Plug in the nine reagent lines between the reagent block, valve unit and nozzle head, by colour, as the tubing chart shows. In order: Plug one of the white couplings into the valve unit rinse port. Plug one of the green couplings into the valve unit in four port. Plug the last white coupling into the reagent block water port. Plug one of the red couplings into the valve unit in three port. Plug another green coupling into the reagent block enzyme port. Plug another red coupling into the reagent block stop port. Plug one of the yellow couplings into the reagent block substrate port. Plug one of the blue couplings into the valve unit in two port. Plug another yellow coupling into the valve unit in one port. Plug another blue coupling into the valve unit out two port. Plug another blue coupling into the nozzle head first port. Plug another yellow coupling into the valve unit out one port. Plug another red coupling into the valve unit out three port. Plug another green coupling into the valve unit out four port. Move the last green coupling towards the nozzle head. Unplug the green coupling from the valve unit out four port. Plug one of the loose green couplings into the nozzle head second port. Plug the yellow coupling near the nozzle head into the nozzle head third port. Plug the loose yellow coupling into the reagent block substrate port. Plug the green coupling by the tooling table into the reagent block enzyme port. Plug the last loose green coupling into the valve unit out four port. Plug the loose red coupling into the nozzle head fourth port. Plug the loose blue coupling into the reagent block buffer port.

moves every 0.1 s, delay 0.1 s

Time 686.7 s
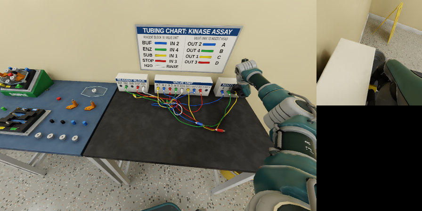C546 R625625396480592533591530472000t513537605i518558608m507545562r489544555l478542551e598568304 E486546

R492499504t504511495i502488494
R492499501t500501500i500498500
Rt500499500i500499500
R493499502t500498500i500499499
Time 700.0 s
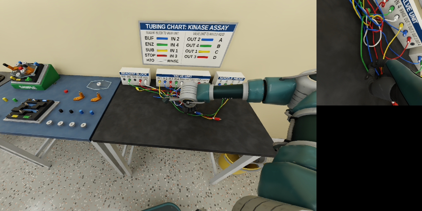C546 R544627351523593472517524596000t533579594i529610621m505540564r490537559l478537554e598546305 E486546

R499503499
R500499499
hold
Ri500501500
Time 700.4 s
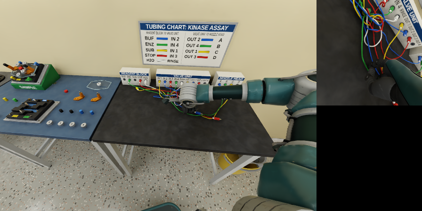C546 R544627351523593473517524596000t533579594i529609621m505540564r490537559l478537554e598546305 E486546

hold
hold
hold
hold
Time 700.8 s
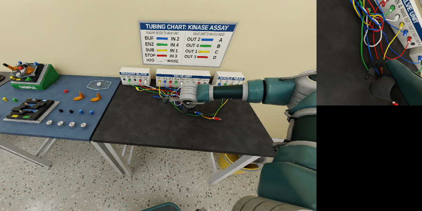C546 R544627351523593473517524596000t533579594i529610621m505540564r490537559l478537554e598546305 E486546

Ri500499500
R499500497
R500500495
R500499493
